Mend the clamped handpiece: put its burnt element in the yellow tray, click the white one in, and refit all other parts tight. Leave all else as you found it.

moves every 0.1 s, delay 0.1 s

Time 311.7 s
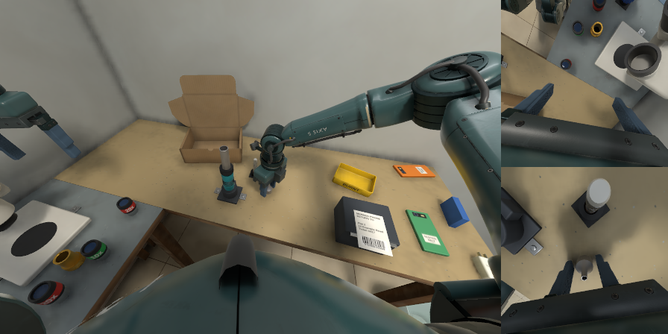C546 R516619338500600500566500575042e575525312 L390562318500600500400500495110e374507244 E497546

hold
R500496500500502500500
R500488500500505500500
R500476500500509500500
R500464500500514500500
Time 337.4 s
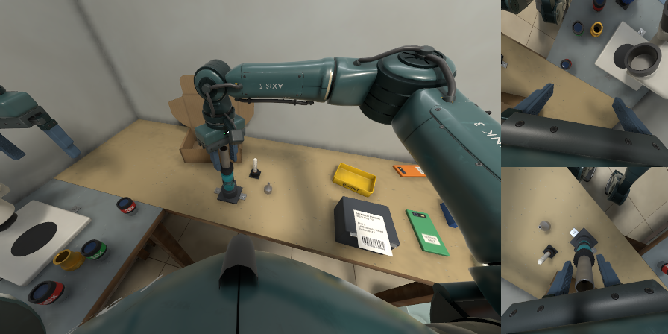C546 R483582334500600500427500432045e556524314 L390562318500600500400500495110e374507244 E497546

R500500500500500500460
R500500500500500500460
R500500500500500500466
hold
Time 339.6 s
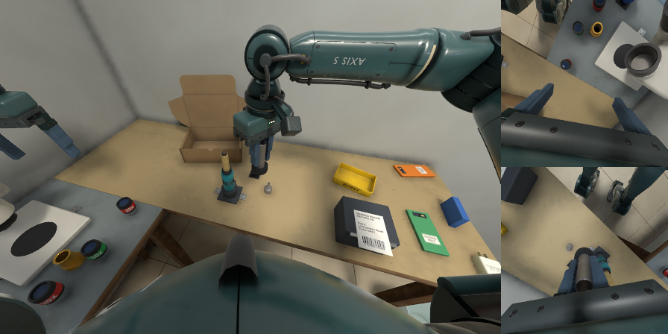C546 R507572322500600501421500438023e582518309 L390562318500600500400500495110e374507244 E497546

R500556499500503500500e499523505
R500555499500503500500
R500553499500503500500
R500541500
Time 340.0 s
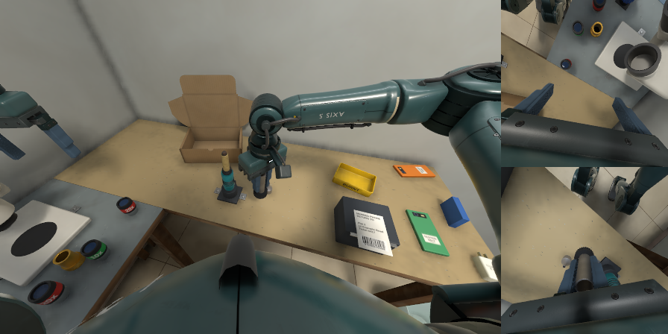C546 R508596322500600499419500442023e582529311 L390562318500600500400500495110e374507244 E497546

R500527500501501500500
R500513500
R500504499
hold
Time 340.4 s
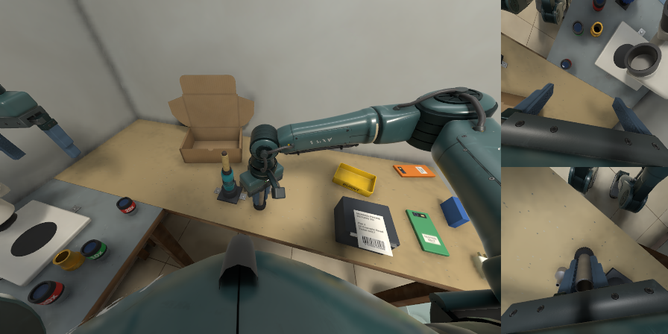C546 R508610322500600500418500443023e580536312 L390562318500600500400500495110e374507244 E497546

hold
R500504500
R500508500
R500510500
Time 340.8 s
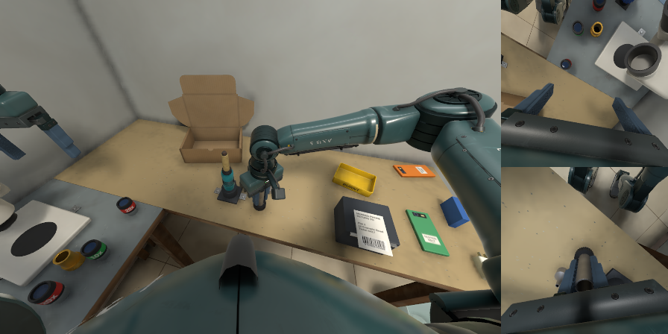C546 R508610322500600500418500443023e580537312 L390562318500600500400500495110e374507244 E497546

R500509500
R500506500
hold
hold
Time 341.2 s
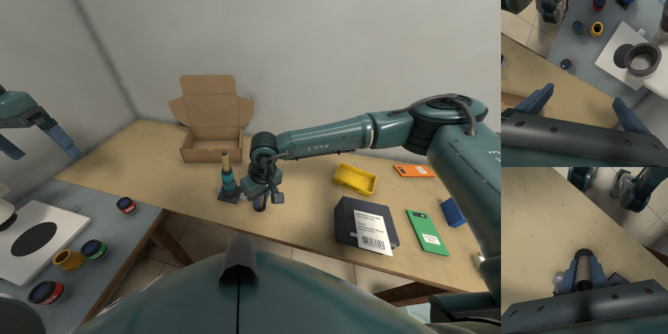C546 R508614322500600500418500443023e580539312 L390562318500600500400500495110e374507244 E497546

R500500500500500500514
hold
hold
hold
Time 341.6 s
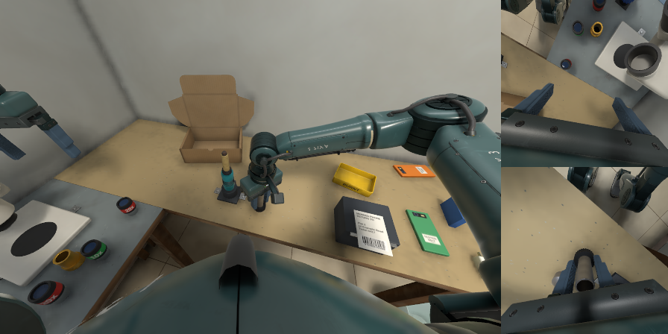C546 R508614322500600500418500443037e580539312 L390562318500600500400500495110e374507244 E497546

R500499500
R500492500
R500482501500499500500
R500468501500498500500
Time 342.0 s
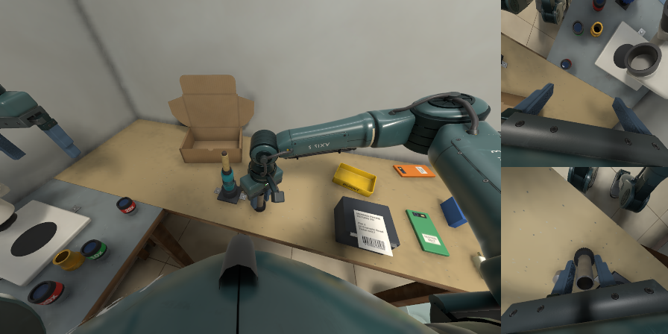C546 R508612322500600500418500443037e580538312 L390562318500600500400500495110e374507244 E497546

R500456500499497500494
R499450501500497500500e504472496
R496450502500497500500e498473497
R489452506500497500500e491476499
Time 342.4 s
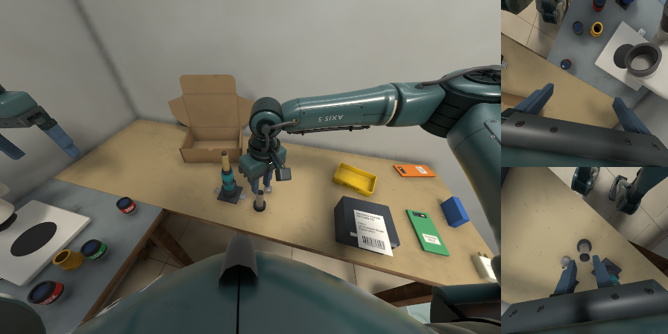C546 R508592322500600500420500440031e582529311 L390562318500600500400500495110e374507244 E497546

R481456510500497500500
R472462514500496500500
R466468517500496500500
R463471518500497500500
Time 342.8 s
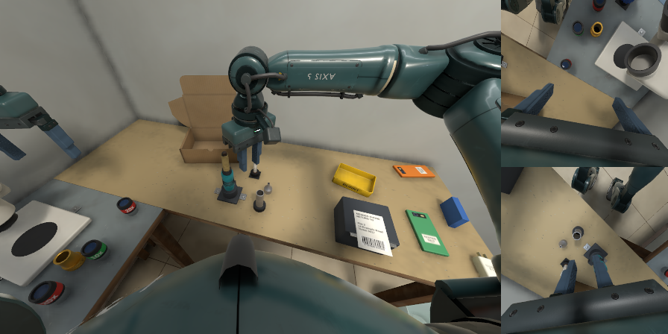C546 R498574327500600500424500436031e574520312 L390563318500600500400500495110e374507244 E497546

R465476517500497500500
R473487513500497500500
R483502508
R491522504
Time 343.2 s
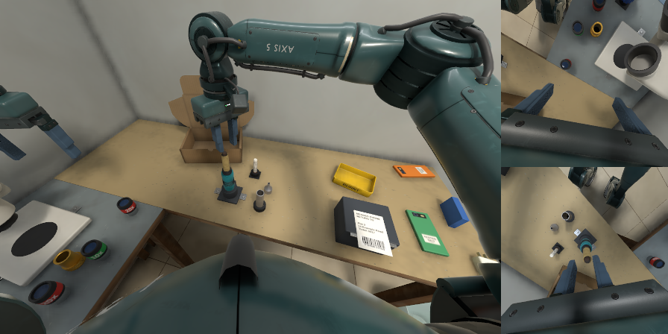C546 R485566333500600499426500432031e558517312 L390563318500600500400500495110e374507244 E497546

R497536502
R500533500
R501524499
R500513500
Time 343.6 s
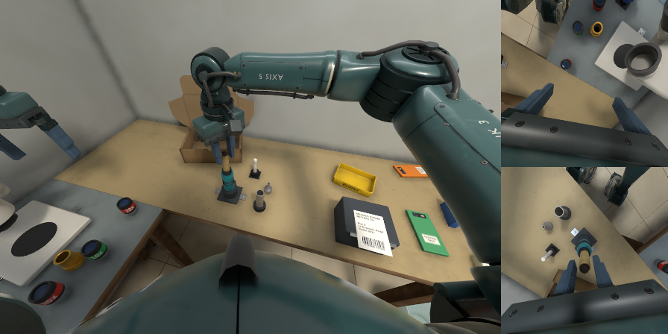C546 R484579333500600499426500432031e556523314 L390563318500600500400500495110e374507244 E497546

R500506500
R500502500500499500500
hold
hold
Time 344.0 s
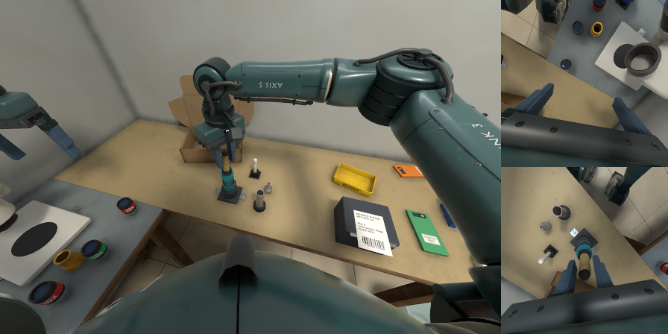C546 R484581334500600500427500432031e556525314 L390563318500600500400500495110e374507244 E497546

R500500500500500500487
hold
hold
hold
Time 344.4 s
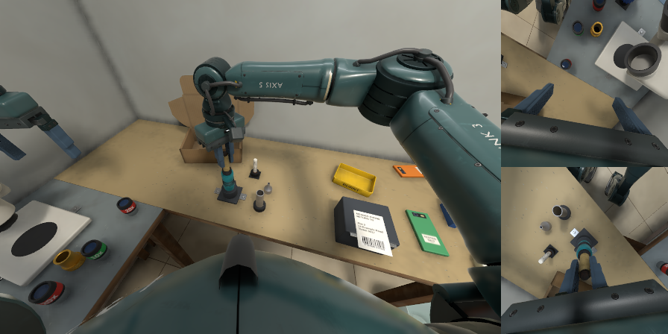C546 R484581334500600500427500432019e556525314 L390563318500600500400500495110e374507244 E497546

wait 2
R500490500
R500479500e500486497
R500470500
R500464500
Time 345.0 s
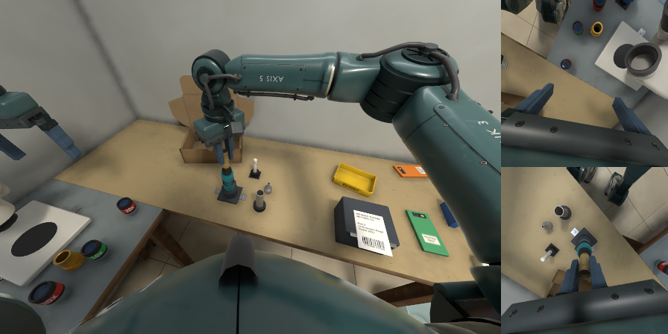C546 R484577334500600500427500432019e556522314 L390563318500600500400500495110e374507244 E497546

R500461499500501500500
R502465497500502500500
R505483490500503500500
R509504482500503500500
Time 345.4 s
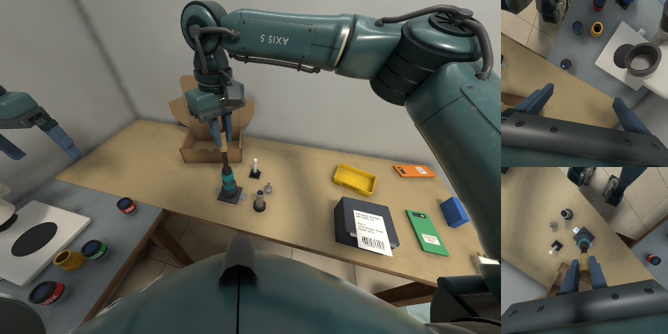C546 R484561333500600500426500433019e556515312 L390563318500600500400500495110e374507244 E497546

R512525476500503500500
R514539472500503500500
R514545471499504500500e519516503
R512546473499504500500e516514502
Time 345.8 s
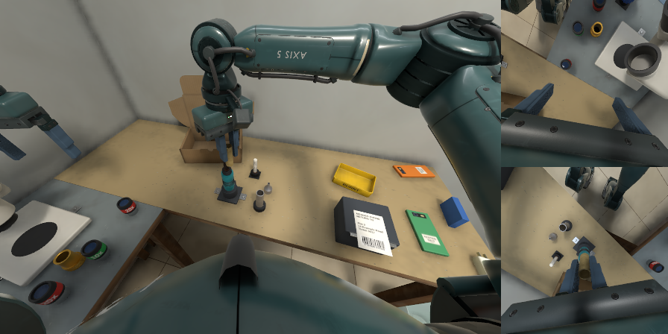C546 R489570323500600500423500436019e563517312 L390563318500600500400500495110e374507244 E497546

R509549480500503500500
R506553486500503500500
R503554493500503500500
R501552497499503500500
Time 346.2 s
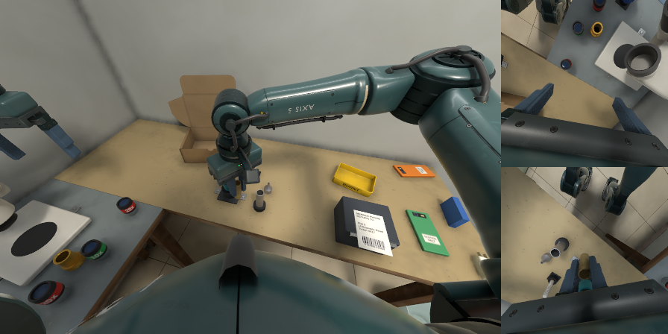C546 R493592314500600500420500441019e567525314 L390562318500600500400500495110e374507244 E497546

R500541500500502500500
R500528500500502500500
R500514500
hold
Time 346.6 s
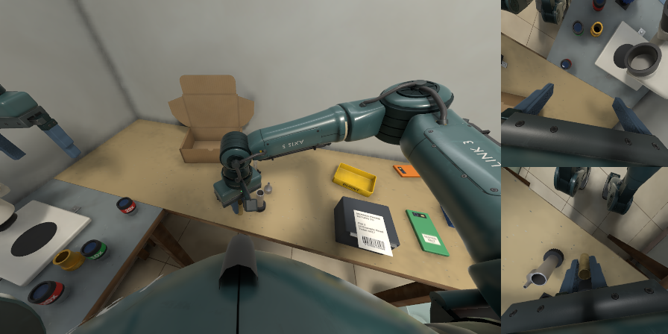C546 R493610314500600500417500444019e566535315 L390562318500600500400500495110e374507244 E497546

hold
hold
hold
R500502500
R500504500
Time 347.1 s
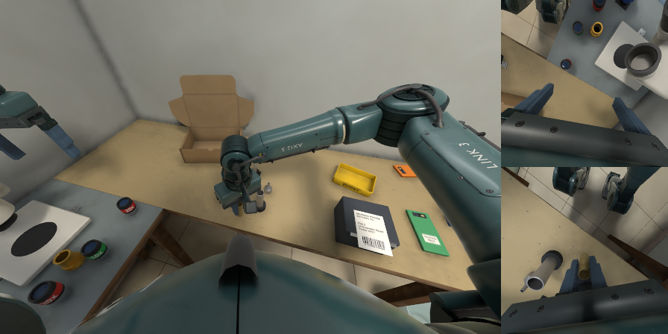C546 R493611314500600500417500444019e566536315 L390562318500600500400500495110e374507244 E497546

R500505500
R500505500
hold
hold
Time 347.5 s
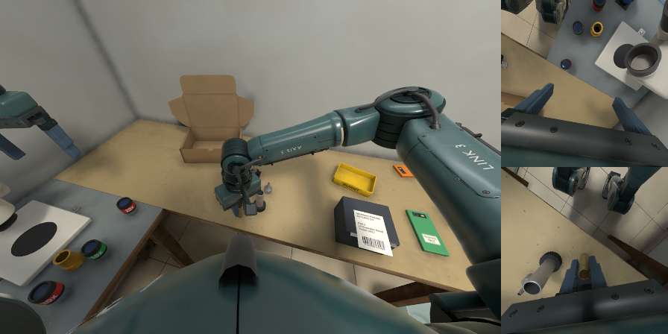C546 R493613314500600500417500444019e565537315 L390562318500600500400500495110e374507244 E497546

hold
R500500500500500500511
hold
hold
hold
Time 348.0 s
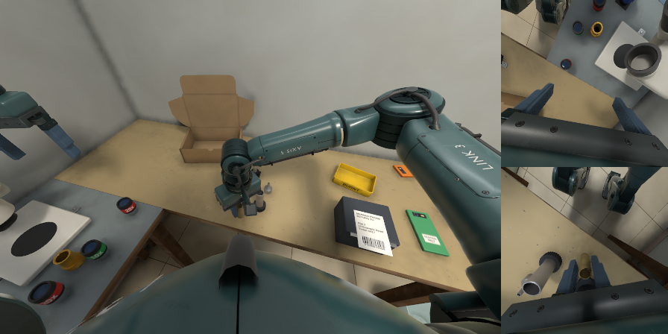C546 R493613314500600500417500444030e565537315 L390562318500600500400500495110e374507244 E497546

R500495500500502500500
R500485500500506500500
R500474500500511500496
R500464500500515500500
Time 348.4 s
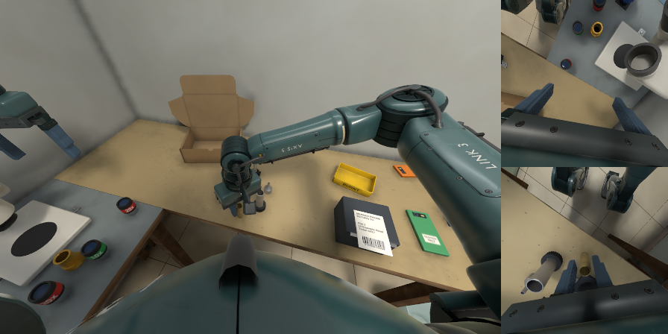C546 R493610314500600500415500447030e566536315 L390562318500600500400500495110e374507244 E497546

R500458501500518500500e504475497
R500455501500519500500e503473496
R500455501500519500500e503474495
R500457500500519500500e502475494
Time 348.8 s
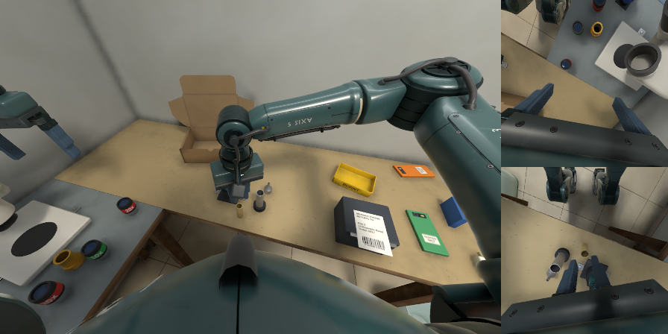C546 R493593314500600500404500471026e568526314 L390562318500600500400500495110e374507244 E497546

R499460503499518500500
R497464507499518500500
R493470514500518499500
R489475523500518499500
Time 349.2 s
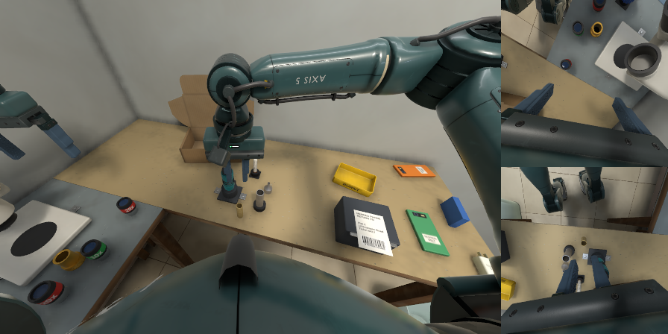C546 R493575315499600500400499499026e568516311 L390562318500600500400500495110e374507244 E497546

R486480530500518500500
R484485534500518500500
R485492530500517500500
R489501523500515500500
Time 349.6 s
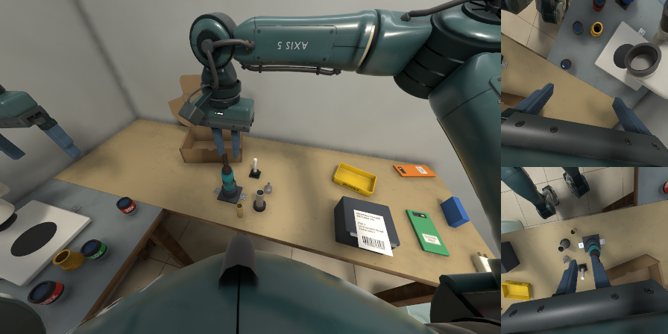C546 R487565327500600500403500526026e560512311 L390562318500600500400500495110e374507244 E497546

R494516513501510500500
R497534505501505500500
R499540501e500516505
R500533500e500513504
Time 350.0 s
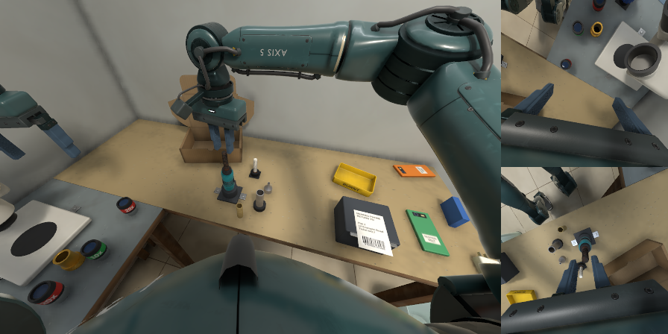C546 R484572334500600500409500541026e556516312 L390562318500600500400500495110e374507244 E497546

R500520500e501508502
R501510500
R500504499
hold
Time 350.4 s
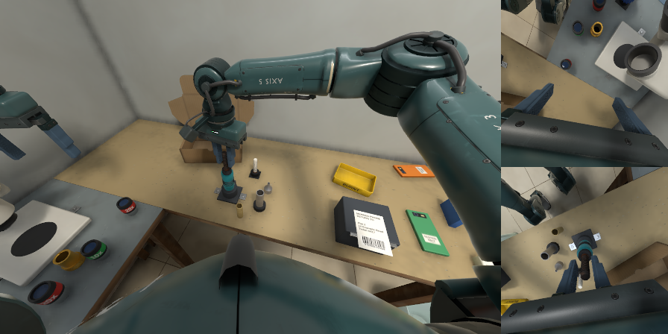C546 R484582334500600500409500541026e556520313 L390562318500600500400500495110e374507244 E497546

R500500500
R500500500500500500474
hold
hold
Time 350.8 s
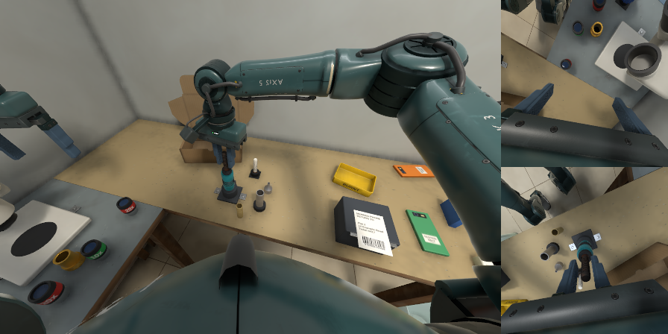C546 R484582334500600500409500541022e556520313 L390562318500600500400500495110e374507244 E497546

hold
hold
hold
R501496500
R502491500
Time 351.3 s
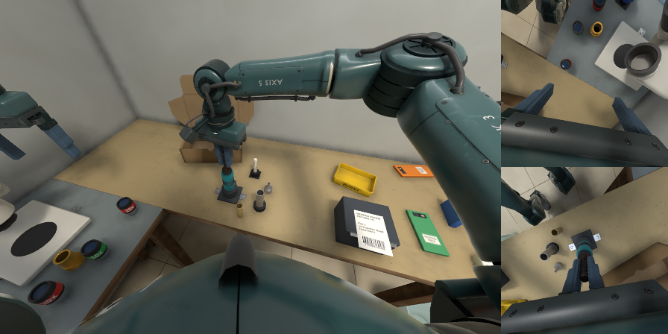C546 R483582334500600500409500541013e556520313 L390562318500600500400500495110e374507244 E497546

R502481500499502501500
R504474500498504502500
R511474501497505504500
R518481502496505505500
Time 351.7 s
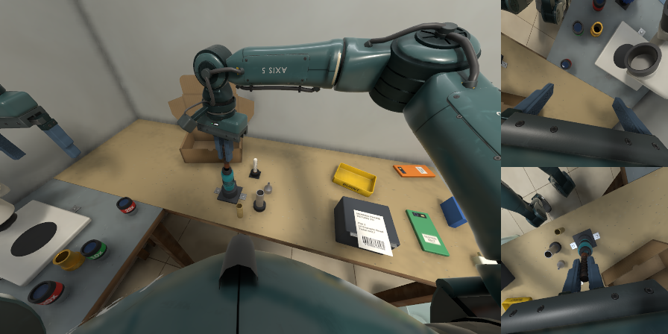C546 R484575334498600499410499544013e557518312 L390562318500600500400500495110e374507244 E497546

R524493502495508506500
R528502502494510508500
R536508503494511509500
R545511505493511509500e553514489
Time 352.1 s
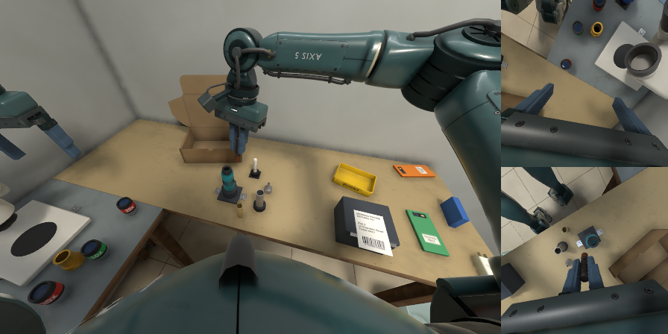C546 R494571334488599493416493554013e571518312 L390562318500600500400500495110e374507244 E497546

R550513505493511508500e553516485
R550513505493510508500e550517481
R549513505494510508500e546516478
R549512505494511508500
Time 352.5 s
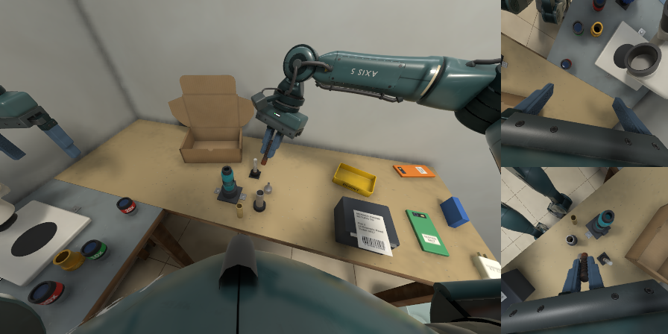C546 R515576337473595486427489568013e594526305 L390562318500600500400500495110e374507244 E497546

R549512505493511508500
R550512506493511509500
R550513506494511509500
R550512506494511508500
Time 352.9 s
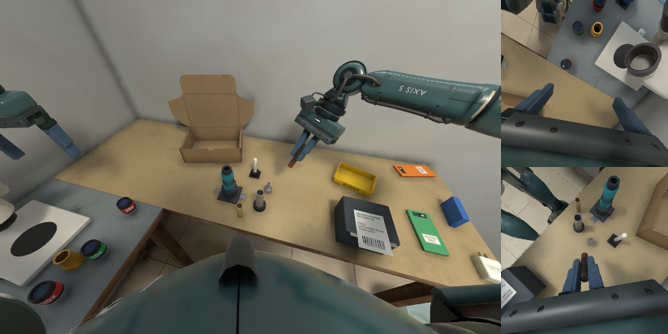C546 R536581339458589483441488580013e611533294 L390562318500600500400500495110e374507244 E497546

R549512506493510508500
R549512506493510508500e516509480
R550512506494511508500e514506481
R550512505494511508500e510507486
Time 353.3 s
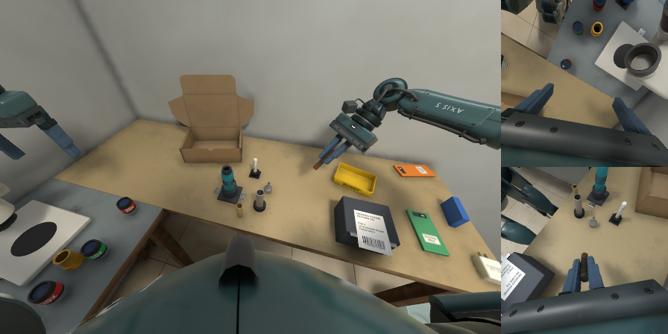C546 R558586342443580482456489589013e621539284 L390562318500600500400500495110e374507244 E497546

R549512506493511509500e506510491
R548511507493511509500e503507494
R544511506494510508500e500508499
R537510505495509507500
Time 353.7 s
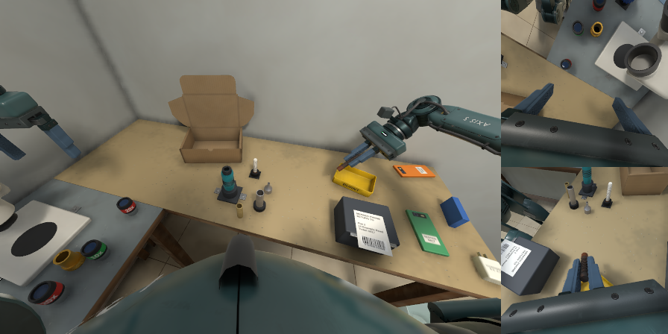C546 R579592345430570485473494596013e624542279 L390562318500600500400500495110e374507244 E497546

R527514503495508506500
R519518502496506504500
R511520502497504503500
R504519501498503502500
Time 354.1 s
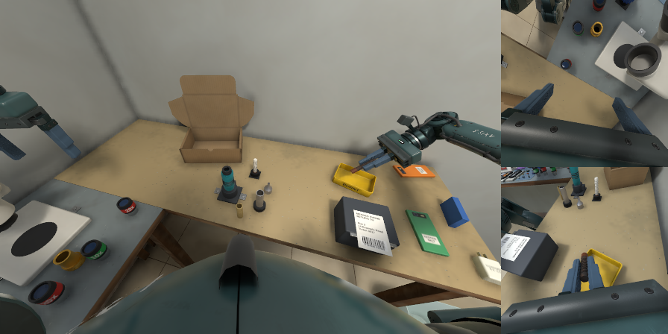C546 R592598347422562489485499599013e623547280 L390562318500600500400500495110e374507244 E497546

R501513500
hold
hold
hold
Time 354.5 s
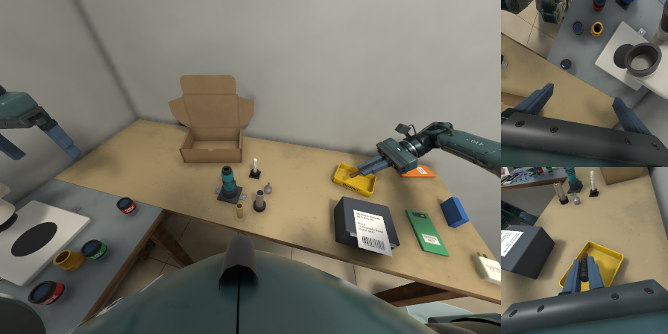C546 R594603347421560490488500599013e621550282 L390562318500600500400500495110e374507244 E497546

R500508500
R500517500
R500521500
R500519500
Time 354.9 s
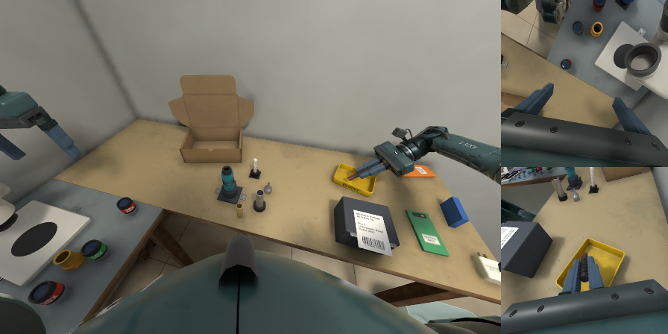C546 R594608347421560490488500599013e620551283 L390563318500600500400500495110e374507244 E497546

R499511500
R500504500
hold
hold
R500500500500500500500
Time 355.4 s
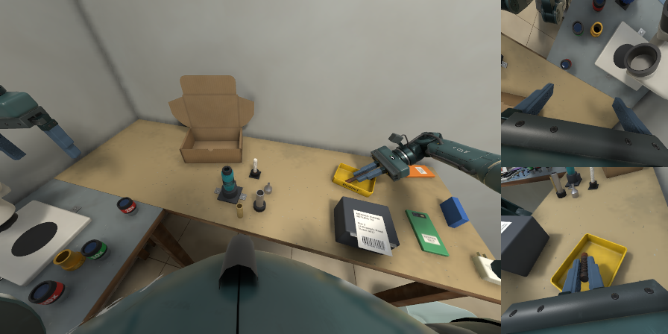C546 R593611347420559490488500599013e619554284 L390563318500600500400500495110e374507244 E497546

hold
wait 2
R500500500500500500514
hold
hold
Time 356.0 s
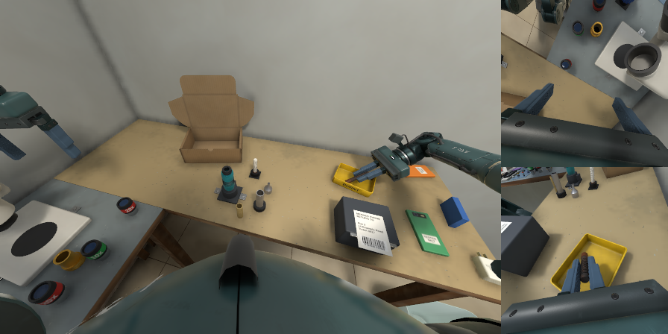C546 R593611347420559490488500599019e619554284 L390562318500600500400500495110e374507244 E497546

hold
R500497500500499499500
R501490500501498496500
R499482500503496495500
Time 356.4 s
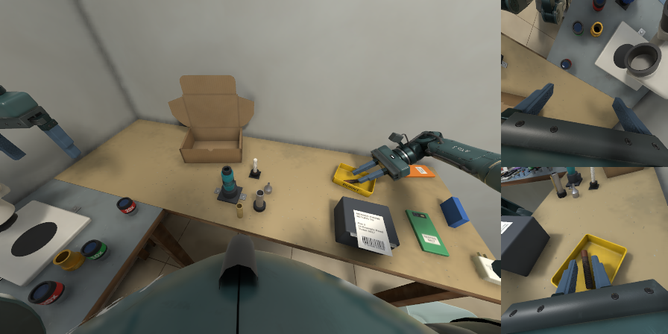C546 R593610347421560490487500599027e619553284 L390562318500600500400500495110e374507244 E497546

R493475500504495494500
R485476501504493493500
R480485502505492492500
R473493503505491491500
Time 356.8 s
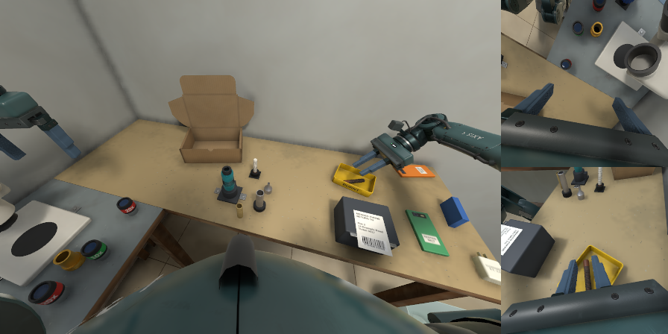C546 R589601347429569487478496597027e622547281 L390562318500600500400500495110e374507244 E497546

R462496504506490490500
R452496505507489490500
R449496505507489489500e489490515
R450495506507489489500e485489519
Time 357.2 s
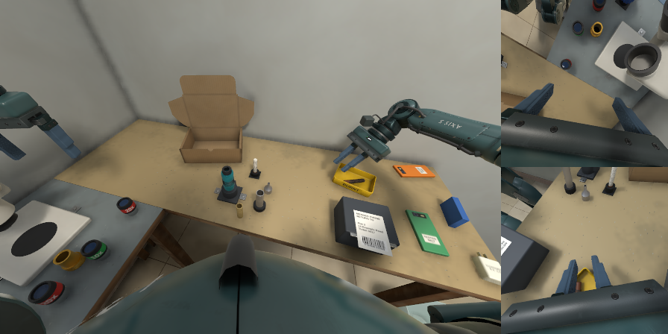C546 R572599349442580484462491592027e620544284 L390563318500600500400500495110e374507244 E497546

R450495506507489489500e481489523
R449495506507489489500
R449494506507489489500
R450494506507489489500
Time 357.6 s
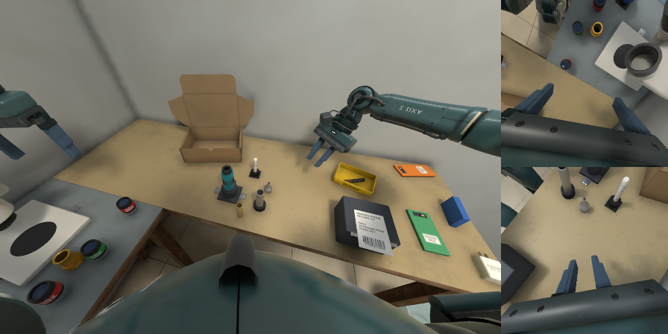C546 R549596351460590485446490583027e612539294 L390562318500600500400500495110e374507244 E497546

R450495506507489489500
R450495506507489489500
R450494506507489489500
R451494506506489489500e450485521
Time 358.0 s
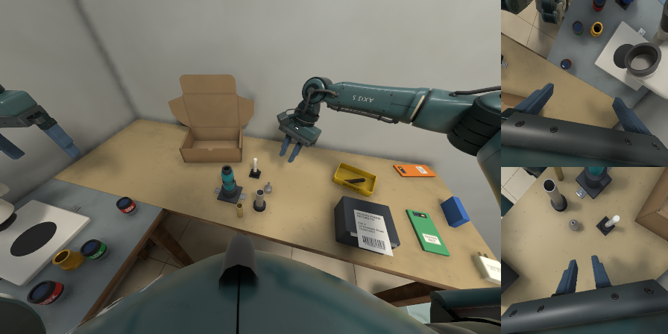C546 R528594354479597490431492572027e596534306 L390562318500600500400500495110e374507244 E497546

R453494507506490490500
R460496506506491491500
R471500504505493493500
R482505502504494495500
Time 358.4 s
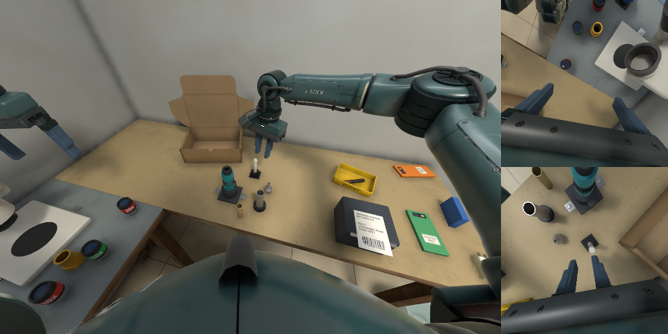C546 R509592356495600497421498561027e574530313 L390563318500600500400500495110e374507244 E497546

R492512501503496496500
R497515501
R499509501
R500503500500499500500
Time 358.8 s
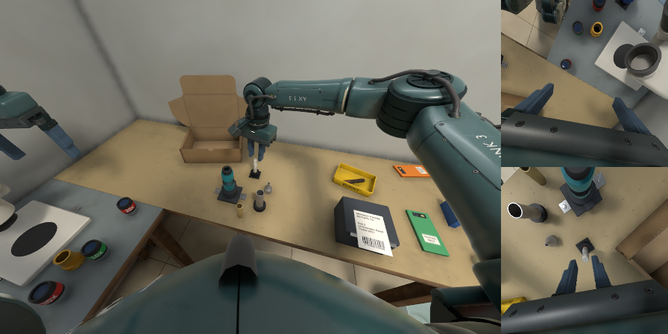C546 R505597357500600500418500557027e567531315 L390562318500600500400500495110e374507244 E497546

hold
R500500499500500500500
hold
hold
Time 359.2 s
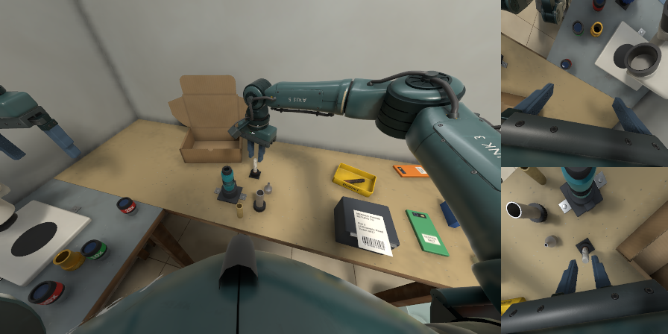C546 R505597356500600500418500557027e567531315 L390562318500600500400500495110e374507244 E497546

hold
R500505501
R500511501
R500520500
R499526500
